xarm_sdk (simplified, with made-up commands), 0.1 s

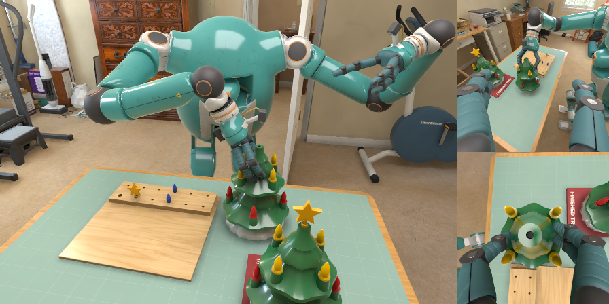R 513 42 173, 8 49 -87, 98 -18 -1, 64, tips 0 -42 145, 12 38 146, -12 39 146. L 428 290 365, 19 -89 -41, -98 -19 -4, 126, tips 0 75 145, 12 -74 147, -12 -74 147. Base. Camera 1129 -82 553, -87 8 -48, 8 100 1
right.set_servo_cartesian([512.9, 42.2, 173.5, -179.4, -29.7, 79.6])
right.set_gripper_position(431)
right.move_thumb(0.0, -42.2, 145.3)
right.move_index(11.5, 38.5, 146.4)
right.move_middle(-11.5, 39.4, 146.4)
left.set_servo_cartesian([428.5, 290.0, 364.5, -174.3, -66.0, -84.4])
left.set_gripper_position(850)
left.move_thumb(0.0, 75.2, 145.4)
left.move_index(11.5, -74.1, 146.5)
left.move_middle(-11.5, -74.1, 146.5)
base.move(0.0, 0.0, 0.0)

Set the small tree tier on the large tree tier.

right.set_servo_cartesian([512.9, 42.3, 167.5, -179.4, -29.8, 79.7])
right.set_gripper_position(333)
right.move_thumb(0.0, -24.5, 142.5)
right.move_index(11.5, 24.7, 144.5)
right.move_middle(-11.5, 24.7, 144.2)
left.set_servo_cartesian([428.3, 290.0, 364.7, -174.3, -66.0, -84.4])
